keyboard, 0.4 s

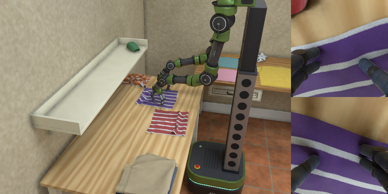R 119 1164 2065, 3 100 1, 99 -3 16, 60, tips 0 -39 145, 12 38 147, -12 38 147. L 71 1164 1869, 2 100 -2, -76 3 65, 59, tips 0 38 146, 12 -38 147, -12 -38 147. Base. Camera 1182, -1 51 86, 100 2 0

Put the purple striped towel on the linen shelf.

R> f4 w1 L> f2 z2 thumb 0 1 0
